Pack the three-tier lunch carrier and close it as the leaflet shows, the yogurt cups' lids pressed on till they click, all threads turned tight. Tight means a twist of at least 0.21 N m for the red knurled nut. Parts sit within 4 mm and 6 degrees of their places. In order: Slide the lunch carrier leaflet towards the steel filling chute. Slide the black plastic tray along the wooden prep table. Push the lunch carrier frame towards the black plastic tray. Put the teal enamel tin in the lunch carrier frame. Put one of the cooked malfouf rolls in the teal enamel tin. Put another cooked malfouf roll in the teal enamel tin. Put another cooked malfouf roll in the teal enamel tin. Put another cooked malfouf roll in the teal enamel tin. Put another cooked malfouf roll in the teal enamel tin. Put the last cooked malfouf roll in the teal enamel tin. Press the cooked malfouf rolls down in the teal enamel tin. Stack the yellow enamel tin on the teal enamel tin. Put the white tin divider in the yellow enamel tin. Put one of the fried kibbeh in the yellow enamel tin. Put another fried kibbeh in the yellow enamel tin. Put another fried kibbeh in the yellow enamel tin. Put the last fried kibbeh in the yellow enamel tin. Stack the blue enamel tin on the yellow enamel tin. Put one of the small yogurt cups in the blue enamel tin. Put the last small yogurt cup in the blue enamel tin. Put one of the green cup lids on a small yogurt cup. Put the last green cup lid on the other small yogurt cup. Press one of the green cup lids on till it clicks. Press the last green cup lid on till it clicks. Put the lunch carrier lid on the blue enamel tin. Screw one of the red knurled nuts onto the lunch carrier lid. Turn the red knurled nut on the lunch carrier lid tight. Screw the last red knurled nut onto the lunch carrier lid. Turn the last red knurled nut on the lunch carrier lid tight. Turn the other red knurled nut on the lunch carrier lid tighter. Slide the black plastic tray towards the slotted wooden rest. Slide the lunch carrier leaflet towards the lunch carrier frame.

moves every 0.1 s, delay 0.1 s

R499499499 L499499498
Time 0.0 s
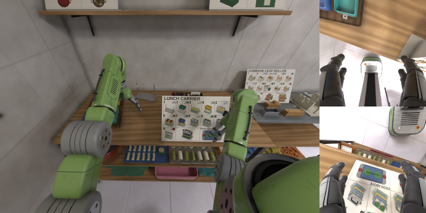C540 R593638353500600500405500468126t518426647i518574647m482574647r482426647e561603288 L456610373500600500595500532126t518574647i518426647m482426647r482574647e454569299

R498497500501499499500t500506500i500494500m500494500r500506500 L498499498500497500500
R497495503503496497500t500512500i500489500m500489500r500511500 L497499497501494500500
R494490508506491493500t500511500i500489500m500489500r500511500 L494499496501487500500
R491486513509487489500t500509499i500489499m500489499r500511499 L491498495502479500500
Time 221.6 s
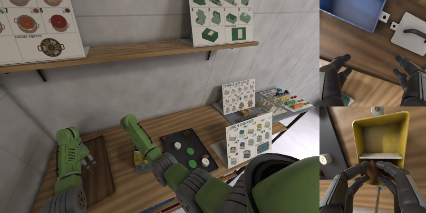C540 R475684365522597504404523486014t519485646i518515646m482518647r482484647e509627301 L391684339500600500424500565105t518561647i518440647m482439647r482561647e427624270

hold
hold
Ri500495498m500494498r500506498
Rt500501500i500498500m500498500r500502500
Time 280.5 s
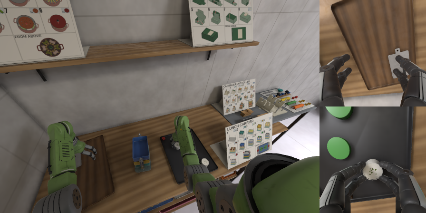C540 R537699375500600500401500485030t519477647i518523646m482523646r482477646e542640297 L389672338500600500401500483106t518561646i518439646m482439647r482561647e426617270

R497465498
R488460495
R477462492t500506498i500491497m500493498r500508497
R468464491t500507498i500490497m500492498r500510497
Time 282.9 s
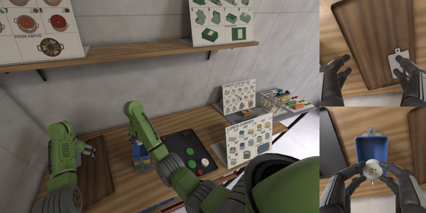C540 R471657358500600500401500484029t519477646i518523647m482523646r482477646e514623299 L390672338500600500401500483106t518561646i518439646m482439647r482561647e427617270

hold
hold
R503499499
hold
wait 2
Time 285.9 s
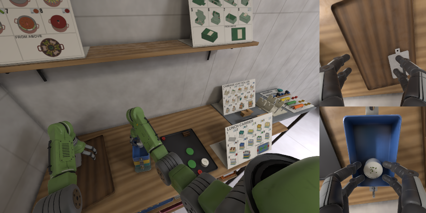C540 R470674365500600501401500483050t519466647i518532645m482532645r482471645e513627302 L389672338500600500401500483106t518561646i518439646m482439647r482561647e426617270

Rr500482501
R501497498i500511501m500513501r500482501
R501489498m500513501r500481502
R501478498i500508501r500483501
R504469498i500503501r500489501
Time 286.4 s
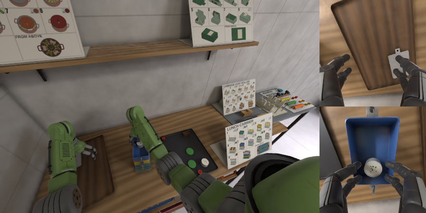C540 R470671365500600500401500483057t519466647i518539646m482539646r482462646e513626302 L390672338500600500401500483106t518561646i518439646m482439647r482561647e426617270

R513473497i500495501m500496501r500503501
R525485495i500492500m500491500r500512500
R538500492i500492500m500490500r500513500
R548509490
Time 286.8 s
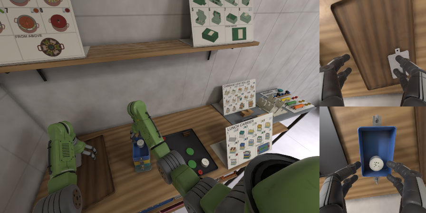C540 R476661364500600501401500483057t519466647i518539647m482541647r482456647e516623301 L390672338500600500401501483106t518561646i518439646m482439647r482561647e427617270

R553513490r500505500
R554513490
R555514489
R555514489
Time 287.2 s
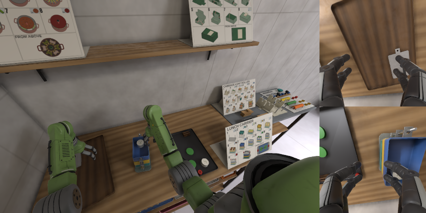C540 R496666360499600501401499484052t519466647i518534647m482535647r482465647e528630293 L390672338500600500401500483106t518561646i518439646m482439647r482561647e426617270

R554514489
R554514489
R554514489
R554514490
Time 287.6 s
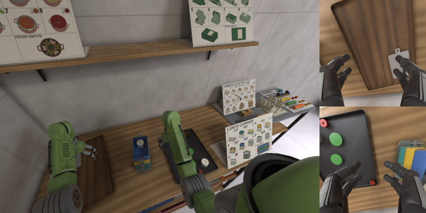C540 R519672355499600500401499484052t519466647i518534647m482535647r482466647e538635284 L389672338500600500401500483106t518561646i518439646m482439647r482561647e426617270

R553514490
R553514489
R553514489
R553514489
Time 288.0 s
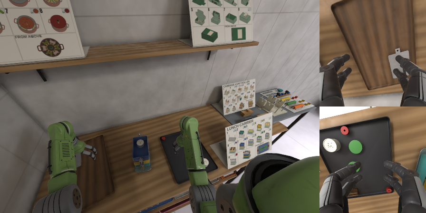C540 R545679350499600500401499484052t519466647i518534647m482535647r482466647e546639275 L389672338500600500401500483106t518561646i518439646m482439647r482561647e426617270

R553513489
R553514489
R549513490
R544511491
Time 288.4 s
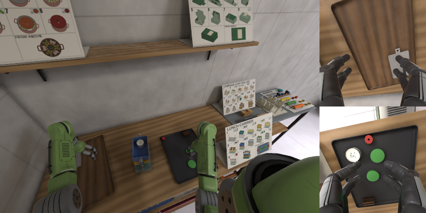C540 R565684346499600500401499484052t519466647i518534647m482535647r482466647e549641273 L389672338500600500401500483106t518561646i518439646m482439647r482561647e426617270

R532508493
R520504496
R508502497
R502500498
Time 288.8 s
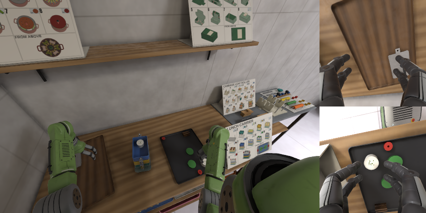C540 R579688344499600500401499484052t519466647i518534647m482535647r482466647e552641273 L389672338500600500401500483106t518561646i518439646m482439647r482561647e426617270

hold
hold
hold
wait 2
R499500499
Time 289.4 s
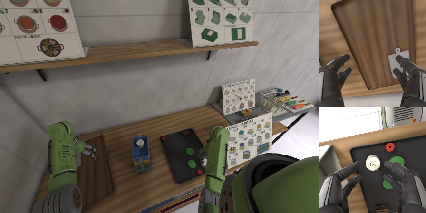C540 R580688343500600500401500484052t519466647i518534647m482535647r482466647e552641273 L389672338500600500401500483106t518561646i518439646m482439647r482561647e426617270

hold
hold
hold
R500505499
R500511499
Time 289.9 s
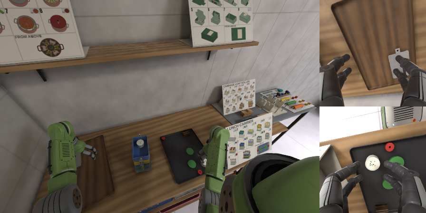C540 R580689343500600500401500484052t519466647i518534647m482535647r482466647e552641273 L389672338500600500401500483106t518561646i518439646m482439647r482561647e426617270

R500519499500501500500
R501524499
R500520499
R500512499
